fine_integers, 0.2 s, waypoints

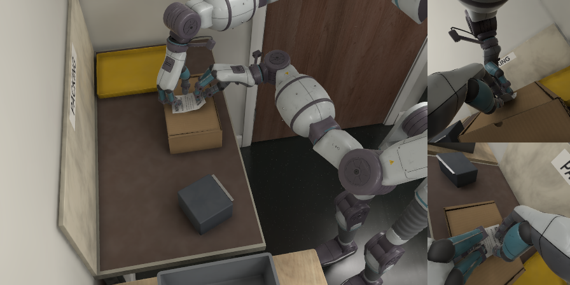R 544 -509 911, -24 -11 -97, 88 40 -26, 20, tips 21 38 153, 30 78 154, 6 78 155. L 484 -480 917, 71 -14 -69, -69 7 -72, 0, tips 21 -50 152, 30 -66 154, 6 -70 154. Base. Camera 835 374 1888, -25 -55 -80, -91 42 0
54429,-50892,91116,-16070,-25115,3322,1992,2149,3768,15281,3012,7808,15424,566,7794,15475,48434,-47991,91672,-16657,18898,-8465,0,2089,-5026,15229,2993,-6602,15392,568,-6995,15358,0,0,0

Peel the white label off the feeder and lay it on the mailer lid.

54433,-50891,90515,-16073,-25134,3301,2023,2161,3744,15285,3010,7828,15429,567,7788,15479,48441,-47988,91665,-16656,18903,-8476,0,2254,-5498,15099,2918,-6298,15219,586,-6741,15246,2,6,2
